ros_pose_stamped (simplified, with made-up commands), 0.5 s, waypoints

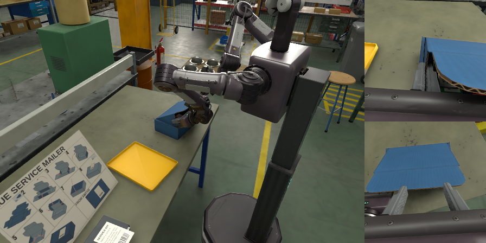R 403 14 1094, 60 3 -80, 6 -100 1, 65. L 465 154 977, 86 6 -50, 7 -100 1, 2. Base. Camera -204 1014 1742, 48 -66 -58, -80 -60 3
right_pose: {position: {x: 0.4030, y: 0.0135, z: 1.0941}, orientation: {x: -0.948, y: -0.032, z: -0.316, w: 0.005}}
right_gripper: {position: 0.0654}
left_pose: {position: {x: 0.4650, y: 0.1542, z: 0.9770}, orientation: {x: -0.866, y: -0.034, z: -0.498, w: 0.015}}
left_gripper: {position: 0.0018}
base: {forward: 0.0000, left: 0.0000, turn_left: 0.000}

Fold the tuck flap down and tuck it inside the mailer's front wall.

right_pose: {position: {x: 0.4095, y: 0.0194, z: 1.0711}, orientation: {x: -0.945, y: -0.034, z: -0.325, w: 0.008}}
left_pose: {position: {x: 0.4641, y: 0.1522, z: 0.9777}, orientation: {x: -0.866, y: -0.034, z: -0.498, w: 0.014}}
left_gripper: {position: 0.0238}
base: {forward: 0.0004, left: -0.0005, turn_left: 0.000}
